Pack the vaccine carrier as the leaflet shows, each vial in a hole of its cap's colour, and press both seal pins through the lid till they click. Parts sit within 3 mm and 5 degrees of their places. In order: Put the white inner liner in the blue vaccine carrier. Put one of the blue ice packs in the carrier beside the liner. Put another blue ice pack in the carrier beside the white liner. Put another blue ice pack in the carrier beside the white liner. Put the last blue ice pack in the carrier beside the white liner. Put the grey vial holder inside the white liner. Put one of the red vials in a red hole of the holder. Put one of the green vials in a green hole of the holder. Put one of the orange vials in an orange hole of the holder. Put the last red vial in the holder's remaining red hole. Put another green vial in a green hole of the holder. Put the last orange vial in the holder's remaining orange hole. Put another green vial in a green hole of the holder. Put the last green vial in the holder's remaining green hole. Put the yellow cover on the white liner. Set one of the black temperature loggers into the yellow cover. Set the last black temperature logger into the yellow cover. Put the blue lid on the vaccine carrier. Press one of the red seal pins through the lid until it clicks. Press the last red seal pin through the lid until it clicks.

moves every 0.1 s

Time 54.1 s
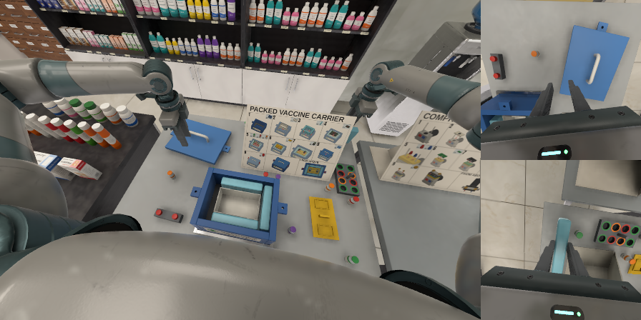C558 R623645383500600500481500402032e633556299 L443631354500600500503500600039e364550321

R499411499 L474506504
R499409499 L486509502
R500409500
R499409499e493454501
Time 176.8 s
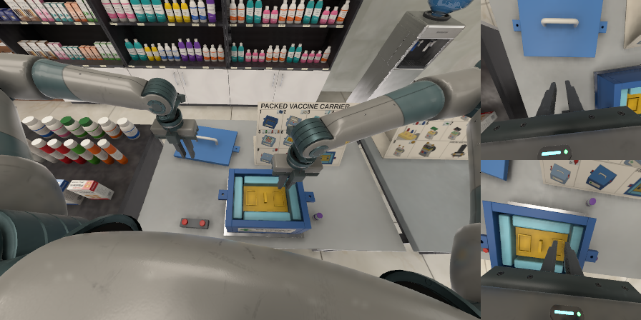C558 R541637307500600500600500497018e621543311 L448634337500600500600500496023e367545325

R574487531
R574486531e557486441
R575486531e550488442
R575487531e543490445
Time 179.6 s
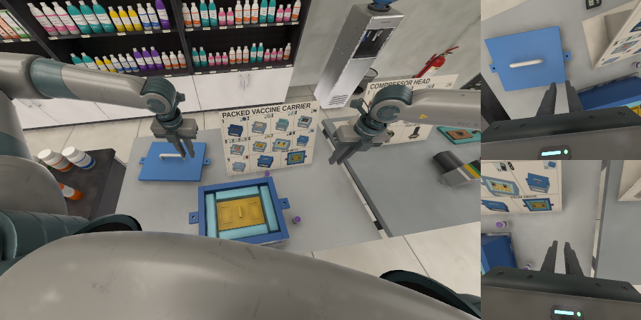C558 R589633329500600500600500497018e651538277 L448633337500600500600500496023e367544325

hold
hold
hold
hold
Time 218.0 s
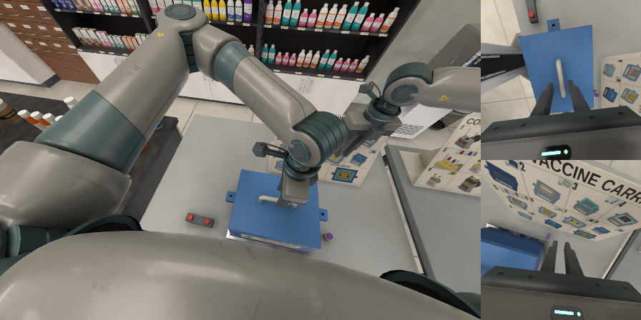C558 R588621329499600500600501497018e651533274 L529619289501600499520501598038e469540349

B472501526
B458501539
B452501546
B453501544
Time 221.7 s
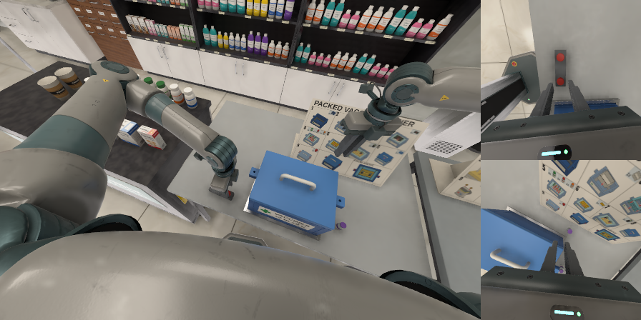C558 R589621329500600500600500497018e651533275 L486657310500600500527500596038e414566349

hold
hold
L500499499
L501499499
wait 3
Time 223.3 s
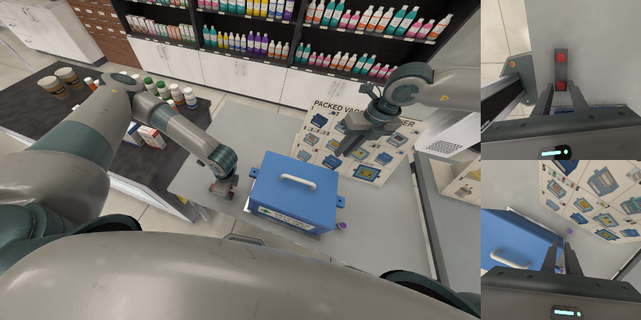C558 R589621329500600500600500497018e651533275 L486667310500600500527500596038e414573348

hold
L499501499500500500462
hold
hold
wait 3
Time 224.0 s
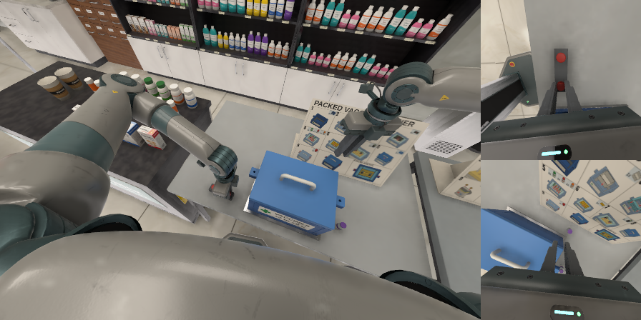C558 R589621329500600500600500497018e651533275 L486667310500600500527500596020e414574348

L499488499
L500476500
L505456502
L511441505500501500500
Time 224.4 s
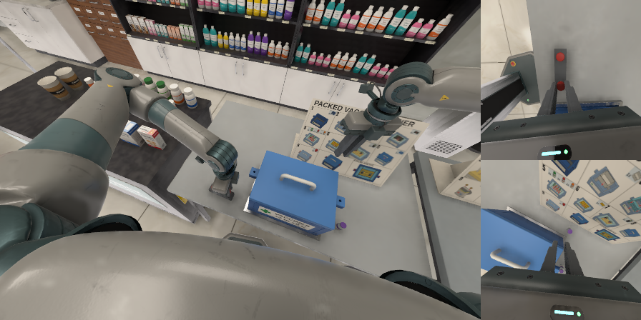C558 R589621329500600500600500497018e651533275 L486659310500600500527500596020e414570349

L521432509500503500500e519444511
L531429513500505500500
L539429517500506500500
L544432519500505500500
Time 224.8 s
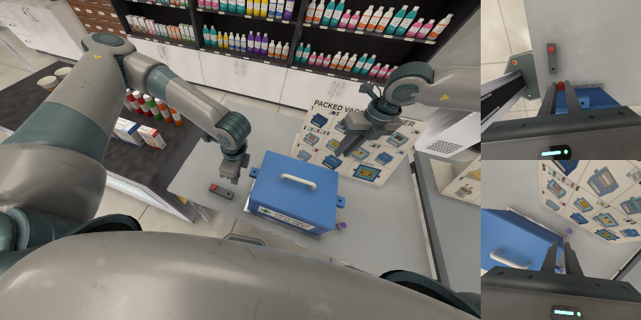C558 R589620329500600500600500497018e651533275 L496637315500600500531500595020e421552352

L549441521500505500500
L550455521500505500500
L540480517500504500500
L526501511
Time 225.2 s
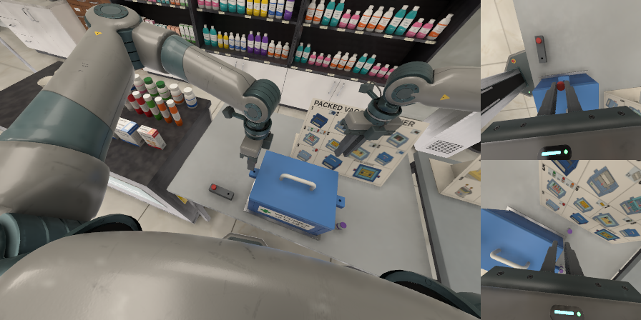C558 R588620329500600500600500497018e651533275 L510625321499600500536501593020e433541353

L512510505
L504508502
hold
hold
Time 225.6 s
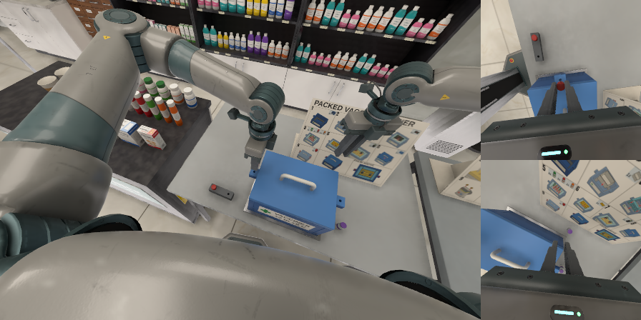C558 R588620329500600500600500497018e651533275 L512627322500600500536500593020e436543353

hold
hold
L499504499500501500500
L498509498
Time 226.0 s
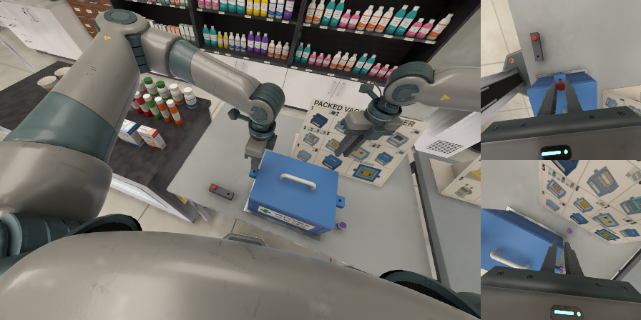C558 R588620329500600500600501497018e651533275 L512628322500600500537500593020e436543353

L498514498
L498516498
L499517498
L499515499
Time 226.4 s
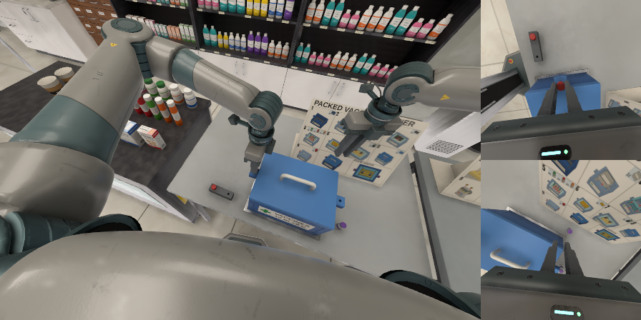C558 R588620329500600500600500497018e651533275 L512633322500600500537500593020e436546354

L499513499
L499511499500500499500
L499512499
L499513499
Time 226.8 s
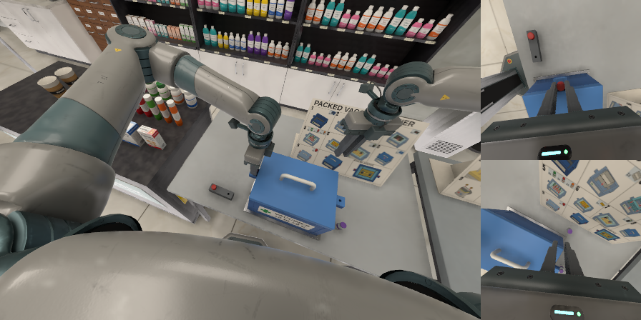C558 R589620329500600500600500497018e651533275 L512636322500600500537500593020e436549354

L499512499
L499513499
hold
hold
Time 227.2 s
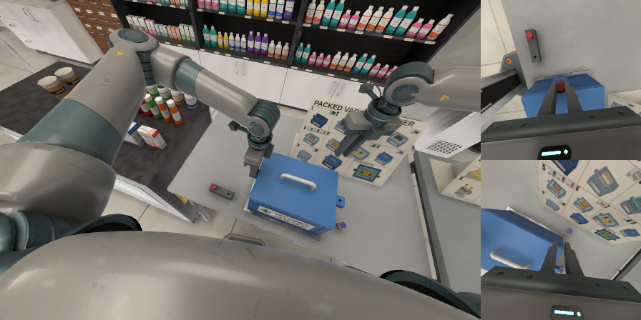C558 R589620330500600500600500497018e651533275 L512639323500600500537500593020e436551354

L499504499
L499502499
L499500499
L499498499
L499497499
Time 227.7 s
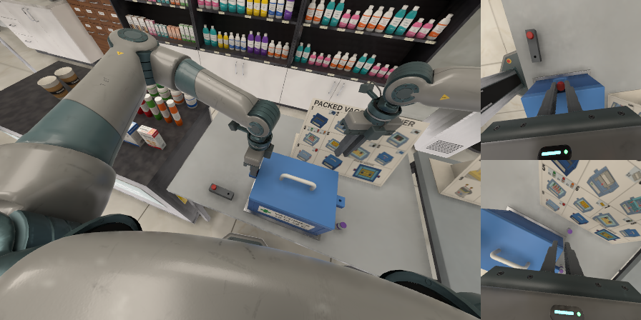C558 R589620330500600500600500497018e651533275 L512638322500600500537500593020e436551354

hold
hold
hold
hold
L499499499
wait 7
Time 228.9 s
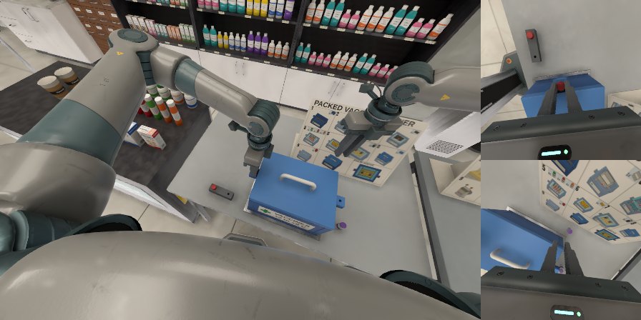C558 R588620329500600500600500497018e651533274 L512638322500600500537500593020e436551354

L499499499500500500510
hold
hold
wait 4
R501499499 L499497499
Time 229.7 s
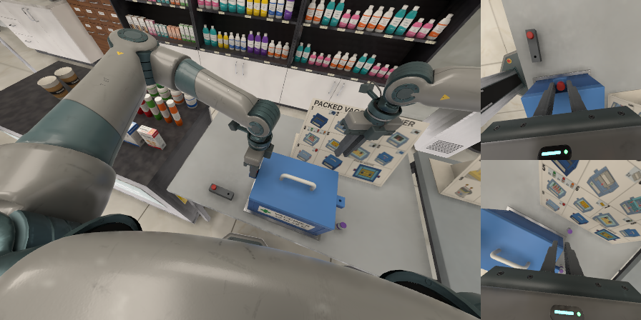C558 R588620329500600500600500497018e651533275 L512638322500600500537500593030e436551354

R510497496500502500500 L499487499
R523495493500505500500 L495475499
R542492489500508500500 L477470499
R559490485500511500500 L455472499
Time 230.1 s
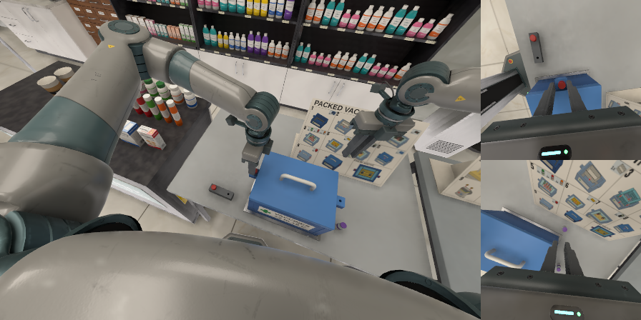C558 R594620328499600500600501493018e654534269 L511633322500600500537500593030e434547353

R570489482500514500500e524508441 L434485499
R570491481500514499500e520508444 L421500499500499500508
R556500484500512499500 L415514499
R538510489 L414523499
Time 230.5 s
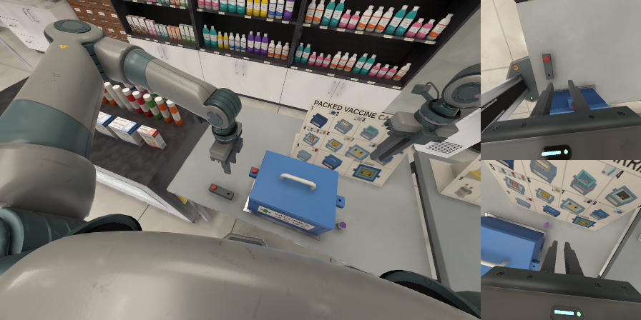C558 R617618323499600501598501478018e661537251 L486632323501600500537500593038e410546350

R521512494 L415529499e411517464
R510509497499502499500 L416532499500499501500e414516456
L416533498
L416534498
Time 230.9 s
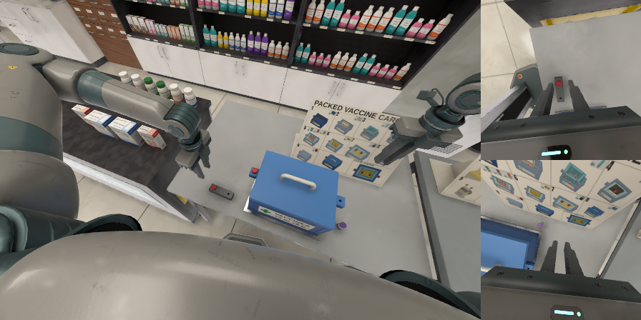C558 R621621322499600500597501476018e662539248 L463640323501600500536500593038e382551337

L418534498
L424534498
L441534498
L462531498
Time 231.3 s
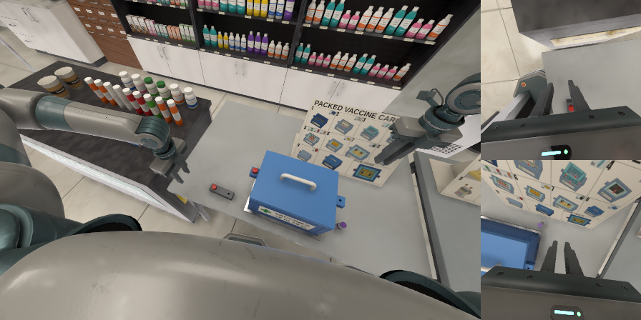C558 R621620322500600500597500476018e662539248 L440651323501600500536500593038e360556318

L480522499
L491513499
R500499499
L499501499
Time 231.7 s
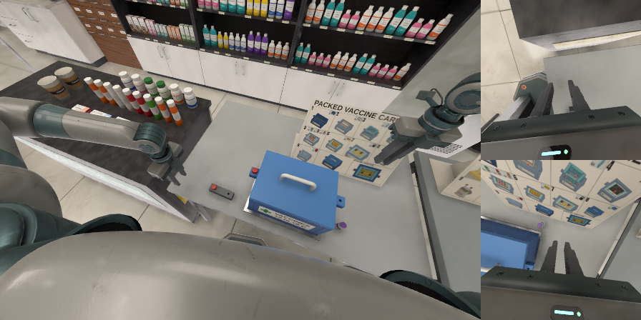C558 R621621322500600500597500476018e662539248 L435657323500600500536500593038e356558313

hold
hold
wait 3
R501499499
hold
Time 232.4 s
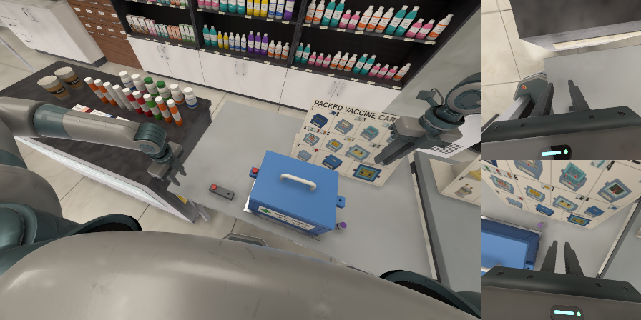C558 R621620322500600500597500476018e662539248 L435657323500600500536500593038e357558314

hold
hold
hold
B498496495
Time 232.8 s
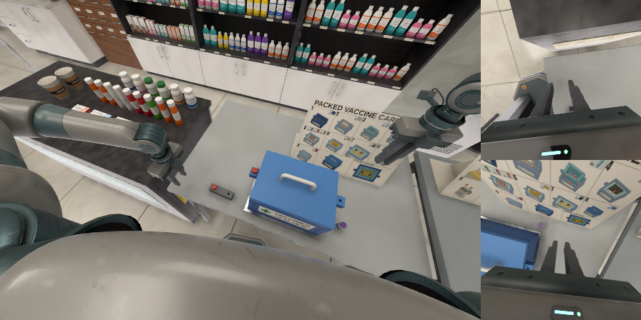C558 R622620322500600500597500476018e662539248 L435657323500600500536500593038e357558314

B492486481
R501500498 B485474463
B480465451
B479463450
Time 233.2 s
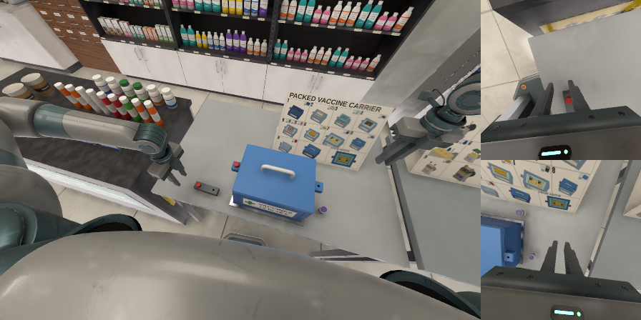C558 R622620321500600500597500476018e660539252 L436657322501600500536500593038e353558312

B482468458
B489481474
hold
hold
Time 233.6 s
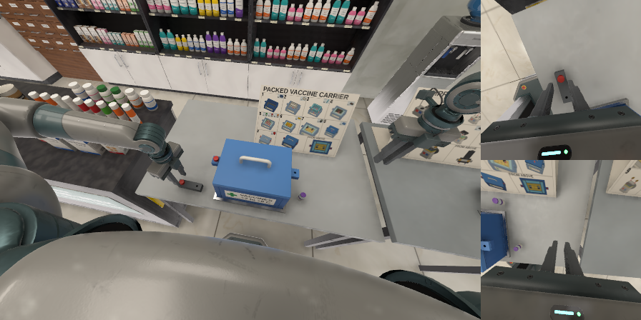C558 R620621323499600500597501476018e660539250 L434657324500600500536500593038e355558315

hold
hold
hold
hold
